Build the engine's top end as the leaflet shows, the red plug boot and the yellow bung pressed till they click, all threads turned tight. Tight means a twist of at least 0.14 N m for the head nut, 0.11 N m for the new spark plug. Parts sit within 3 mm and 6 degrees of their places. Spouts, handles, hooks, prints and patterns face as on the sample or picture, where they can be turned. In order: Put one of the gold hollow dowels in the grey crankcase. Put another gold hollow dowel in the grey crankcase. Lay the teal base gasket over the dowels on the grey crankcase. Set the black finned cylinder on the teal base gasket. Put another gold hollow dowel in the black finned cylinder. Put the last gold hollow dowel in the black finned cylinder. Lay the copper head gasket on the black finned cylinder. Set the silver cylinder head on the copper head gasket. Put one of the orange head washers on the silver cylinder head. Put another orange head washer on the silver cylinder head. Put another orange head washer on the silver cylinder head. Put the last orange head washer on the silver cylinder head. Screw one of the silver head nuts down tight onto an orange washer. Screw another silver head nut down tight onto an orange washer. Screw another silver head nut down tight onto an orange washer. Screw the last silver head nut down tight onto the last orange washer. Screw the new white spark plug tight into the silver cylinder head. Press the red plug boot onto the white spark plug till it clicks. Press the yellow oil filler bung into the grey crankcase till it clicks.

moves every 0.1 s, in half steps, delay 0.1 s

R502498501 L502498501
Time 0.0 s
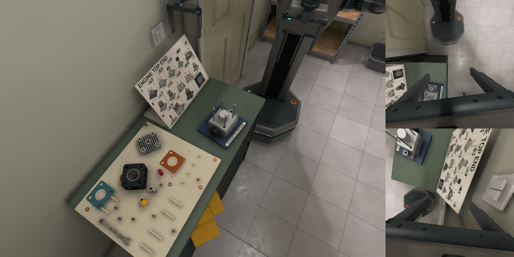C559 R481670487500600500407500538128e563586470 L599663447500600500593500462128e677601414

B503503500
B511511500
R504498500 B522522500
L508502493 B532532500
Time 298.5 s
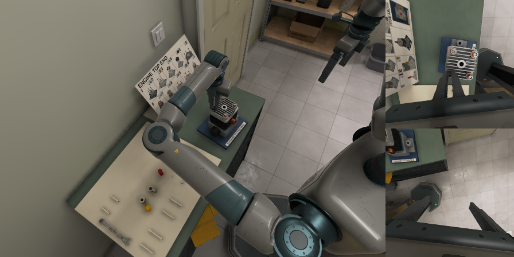C559 R631670411500600500579500562128e598553349 L511704398500600500588500452012e467647326

L501498498500634500500
L501498498500634500500
L501498498500632500500
L501498498500632500500
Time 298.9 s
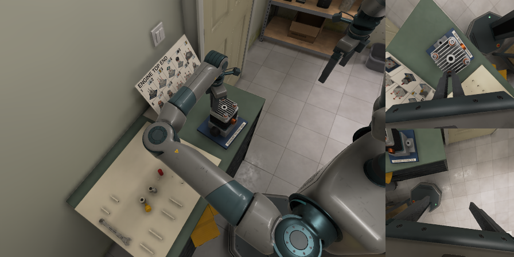C559 R631669411500600500579500562128e598553349 L511704398500600500515500401012e467648326

L501498498500632500500
L501498498500634500500
L501498498500634500500
L501498498500634500500
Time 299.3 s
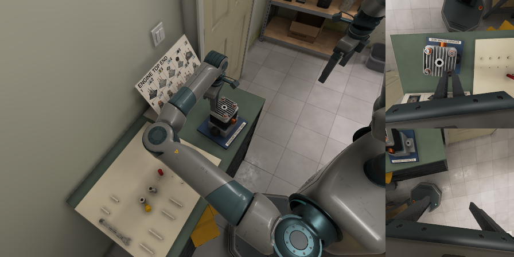C559 R631670411500600500579500562128e598553349 L511704397500600500448500415012e467648326

L501498498500632500500
L501498498500632500500
L501498498500630500500
L501498498500618500500
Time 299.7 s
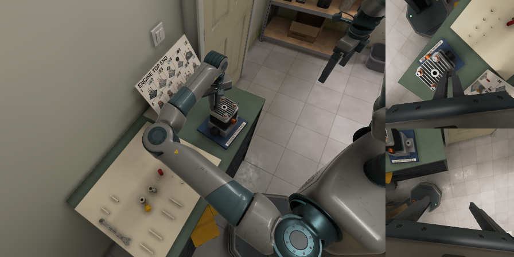C559 R631670411500600500579500562128e598553349 L511704397500600500402500479012e467648326

L501498498500598500500
L501498498500562500500
L501498498500530500500
hold
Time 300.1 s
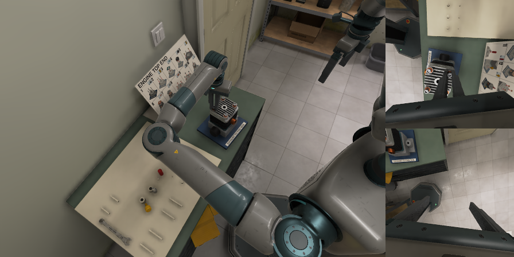C559 R631670411500600500579500562128e598553349 L511704397500600500409500541012e467648326

hold
hold
L501498498500484500510
L501498498500464500509
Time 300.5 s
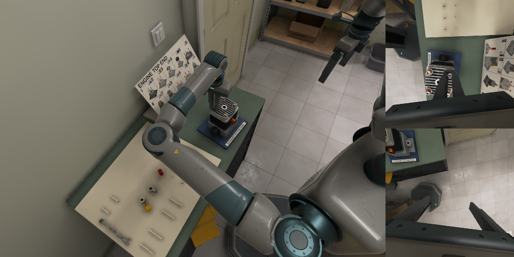C559 R631670411500600500579500562128e598553349 L511704397500600500409500542012e467648326

L501498498500428500500
L501498498500396500500
L502498496500376500500
L502498496500370500500
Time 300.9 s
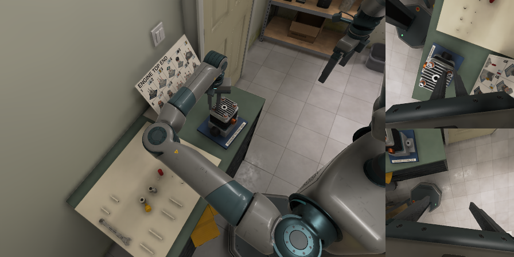C559 R631670411500600500579500562128e598553349 L511704398500600500400500498021e467648326

L501498498500368500500
L501498498500366500500
L501498498500366500500
L501498498500368500500
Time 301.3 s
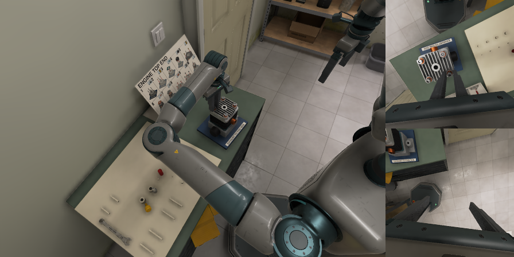C559 R631670411500600500579500562128e598553349 L511704398500600500440500420021e467648326

L501498498500368500500
L501498498500368500500e500496500
L502498496500366500500
L502498496500368500500
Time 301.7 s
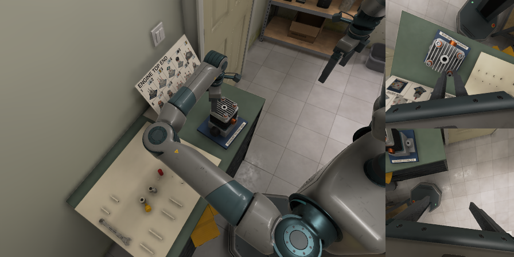C559 R631669411500600500579500562128e599553350 L511704398500600500516500401021e467647326

L503500499500368500500
L501498498502368501500
L501498498502366501500
L501498498502366501500
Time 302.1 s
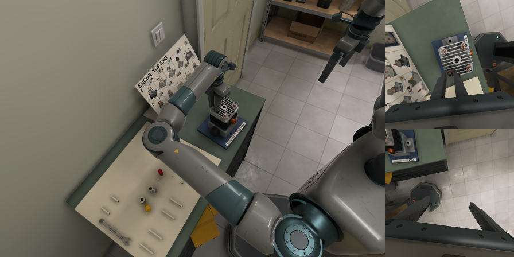C559 R631670411500600500579500562128e599553350 L511704398500600500576500435021e467647326

L501498498500368500500
L501498498500368500500
L501498498500368500500
L501498498500366500500
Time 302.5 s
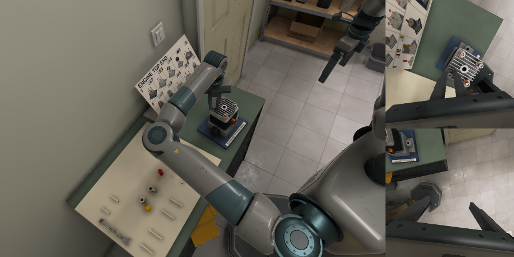C559 R631670411500600500579500562128e599553350 L511704398500600500600500509021e467648326

Re496504505 L501498498500366500500e500494500
L502498496500368500500
L502498496500368500500
L502498496500370500500
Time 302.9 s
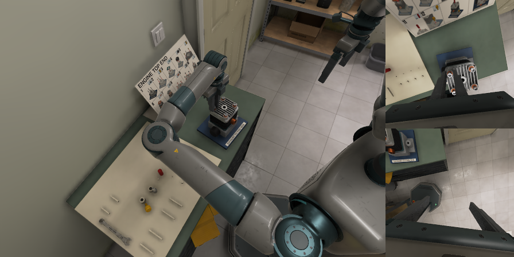C559 R631670411500600500579500562128e598553350 L511704398500600500562500578021e467647326

L501498498500382500500
L501498498499402502500
L501498498499438502500
hold
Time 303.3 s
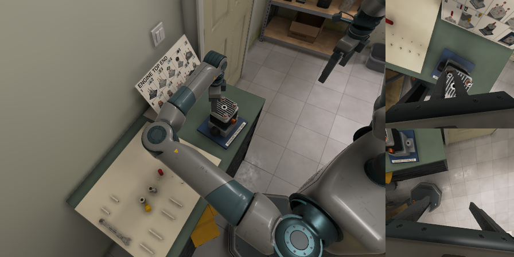C559 R631670411500600500579500562128e598553350 L511704397500600500499500600021e467646326

hold
hold
hold
L501498498500516500479
L501498498500536500500
